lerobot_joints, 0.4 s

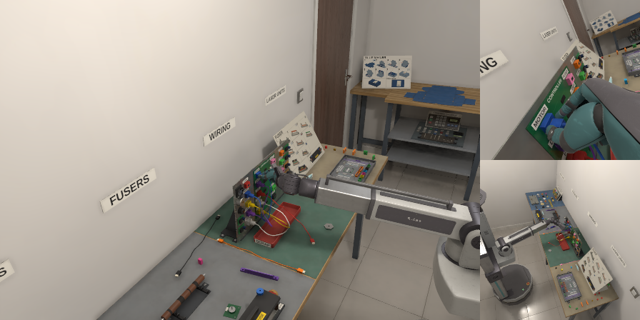R joints -3 97 172 -62 -58 143, 862 -113 1118, 90 -16 -41, -18 -98 0, 0, tips 19 36 123, 16 64 123, 7 32 72, -8 29 66, -17 31 58. Torso joints 601. Base. Camera 409 1230 1964, 34 -81 -47, -93 -35 -6
{"j1.pos": -2.6, "j2.pos": 97.4, "j3.pos": 172.1, "j4.pos": -62.3, "j5.pos": -57.8, "j6.pos": 142.9, "grip.pos": 0, "thumb_x.pos": 18.8, "thumb_y.pos": 35.8, "thumb_z.pos": 122.8, "index_x.pos": 15.6, "index_y.pos": 64.1, "index_z.pos": 122.5, "middle_x.pos": 6.9, "middle_y.pos": 32.4, "middle_z.pos": 72.3, "ring_x.pos": -7.6, "ring_y.pos": 29.2, "ring_z.pos": 66.3, "little_x.pos": -17.1, "little_y.pos": 30.6, "little_z.pos": 58.1, "t1.pos": 601.4, "forward.pos": 0.0, "left.pos": 0.0, "turn_left.pos": 0.0}

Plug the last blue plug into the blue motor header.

{"j1.pos": -2.7, "j2.pos": 98.1, "j3.pos": 156.6, "j4.pos": -61.7, "j5.pos": -57.8, "j6.pos": 141.9, "grip.pos": 2, "thumb_x.pos": 18.9, "thumb_y.pos": 31.9, "thumb_z.pos": 121.7, "index_x.pos": 15.7, "index_y.pos": 67.7, "index_z.pos": 122.6, "middle_x.pos": 6.9, "middle_y.pos": 32.3, "middle_z.pos": 71.6, "ring_x.pos": -7.8, "ring_y.pos": 29.2, "ring_z.pos": 65.5, "little_x.pos": -16.8, "little_y.pos": 30.2, "little_z.pos": 58.2, "t1.pos": 601.4, "forward.pos": 0.0, "left.pos": 0.0, "turn_left.pos": 0.0}
